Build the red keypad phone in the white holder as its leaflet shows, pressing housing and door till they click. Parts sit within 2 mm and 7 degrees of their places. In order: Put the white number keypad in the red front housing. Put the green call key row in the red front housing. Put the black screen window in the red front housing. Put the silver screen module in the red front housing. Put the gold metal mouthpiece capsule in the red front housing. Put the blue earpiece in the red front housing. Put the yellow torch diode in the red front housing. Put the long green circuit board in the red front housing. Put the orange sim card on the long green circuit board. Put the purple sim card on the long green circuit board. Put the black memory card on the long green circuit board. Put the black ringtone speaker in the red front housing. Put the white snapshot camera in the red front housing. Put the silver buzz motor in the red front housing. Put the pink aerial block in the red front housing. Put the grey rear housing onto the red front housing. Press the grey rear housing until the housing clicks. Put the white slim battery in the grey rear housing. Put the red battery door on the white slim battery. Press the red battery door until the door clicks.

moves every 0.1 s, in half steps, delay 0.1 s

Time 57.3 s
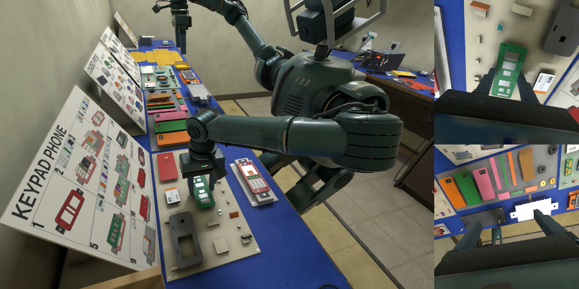C536 R464555484500600501469499595110e521522530 L496619352499600502405500468049e558545315

L543482516
L564482521
L578484528e543482484
L584488532
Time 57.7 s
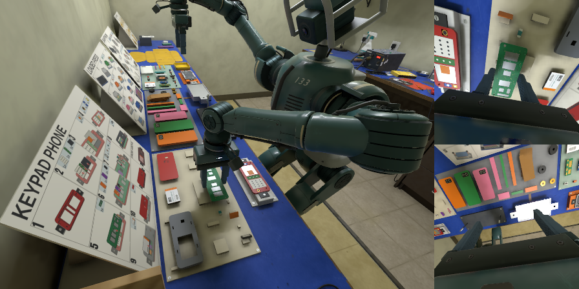C536 R464555484500600501469499595110e521522530 L506615356498600502405499468049e564543312

L585492533
L585496533
L584500532499500498500
L570506526e524496493
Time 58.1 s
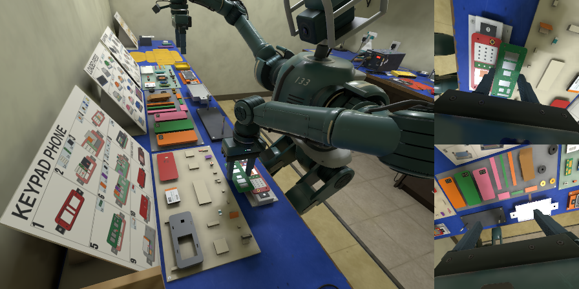C536 R464555484500600501469499595110e521521530 L525613363498600501405499468049e573540308

L551510520e517496496
L528514512
L511514505
L503510500
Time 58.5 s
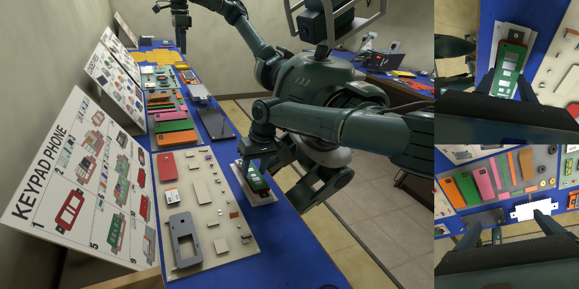C536 R464555484500600501469499595110e521522530 L534615366499600501405499468049e577540307

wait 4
L500500500
hold
hold
L500500500500500500510
L500500500500500500505
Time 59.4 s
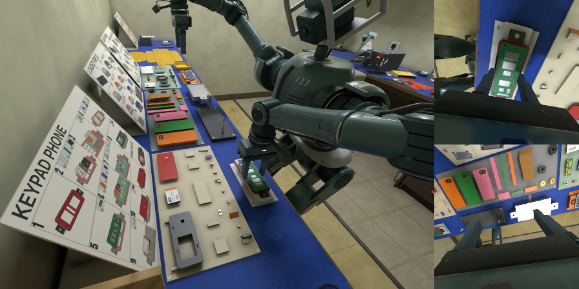C536 R464555484500600501469499595110e521522530 L535616366499600501405500468049e576541307

hold
hold
hold
hold
L500490500
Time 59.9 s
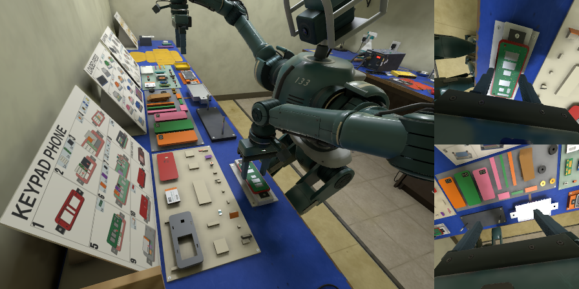C536 R464555484500600501469499595110e521522530 L535616366499600501405500468054e576541307

L498482497
L492484481
L483490463500500500477
L475496444
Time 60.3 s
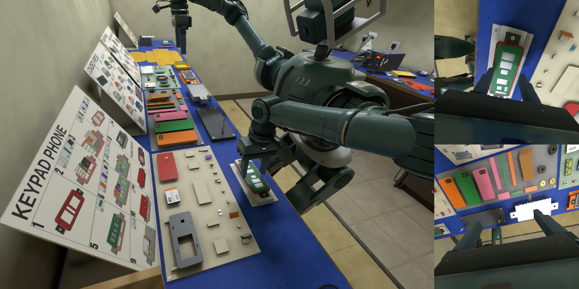C536 R464555484500600501469499595110e521522530 L533613364499600501405499468054e578541307

L468498430
L467502425
L467504425e519514492
L467504425e514508495
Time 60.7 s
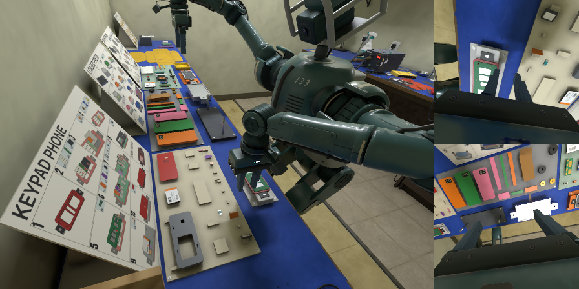C536 R464555484500600501469499595110e521522530 L526613349499600502405500468031e584545303

L467504425500500500500e509508496
L472516439e499518496
L478526455e500526493
L488520476e495522496
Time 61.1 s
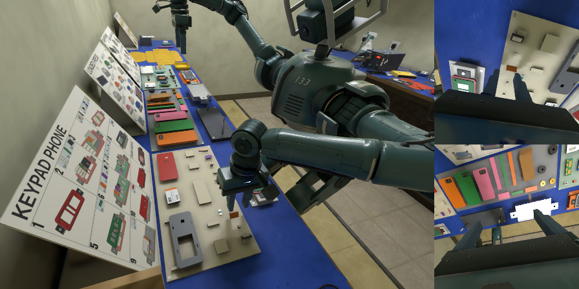C536 R464555484500600501469499595110e521521530 L520616335500600502405500468031e586548302

hold
L500500500
hold
hold
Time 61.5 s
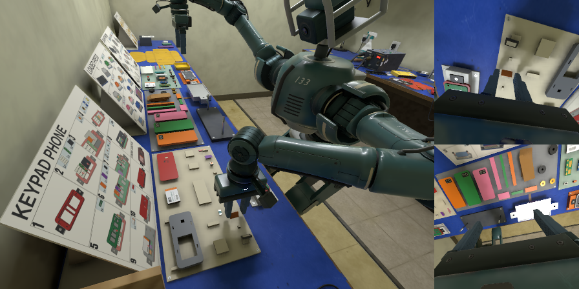C536 R464555484500600501469499595110e521521530 L519618332499600501405500468031e586551302

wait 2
L500508500
L500516500
L500514500
L500508500
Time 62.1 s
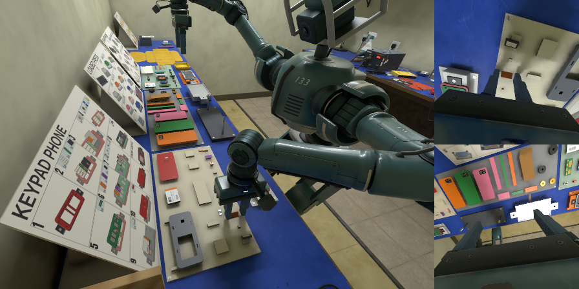C536 R464555484500600501469499595110e521521530 L519619332499600501405500468031e586551301

L500504500
hold
L500500500500500500497
L500500500500500500496
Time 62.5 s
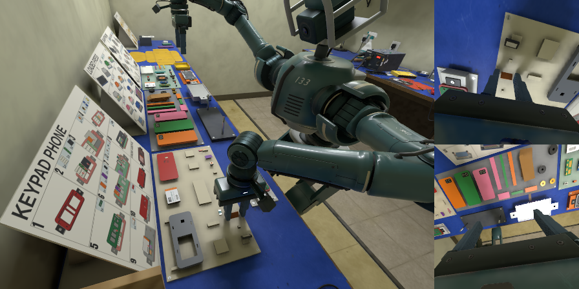C536 R464555484500600501469499595110e521521530 L519620332499600501405500468031e586552301

hold
L500500500500500500497
hold
hold
